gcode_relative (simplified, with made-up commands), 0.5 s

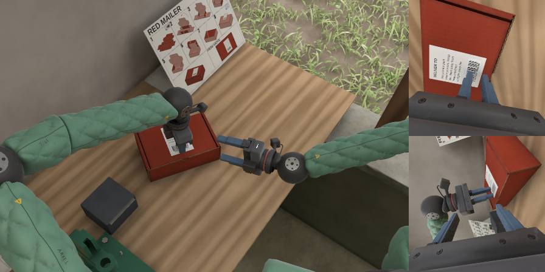R 632 -137 164, 73 67 -14, -10 -9 -99, 80. L 735 -41 97, 1 0 -100, -100 3 -1, 20. Base. Camera 41 175 1149, 54 -23 -81, -40 -92 0

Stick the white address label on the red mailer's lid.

T1 G91 G1 X0.9 Y-0.3 Z-0.6
T2 G91 G1 X0.2 Y0.8 Z-12.3
